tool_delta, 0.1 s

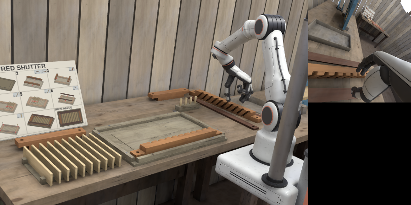R 503 629 2002, 1 100 -1, 98 -1 20, 54, tips 21 29 177, 34 104 178, 9 104 178, -14 57 94, -30 55 85. Base. Camera 725, 4 33 94, 99 -11 0

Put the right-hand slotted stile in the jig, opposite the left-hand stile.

R533495499500501483499t500500500m499500500r500500499l500500500 B500500500
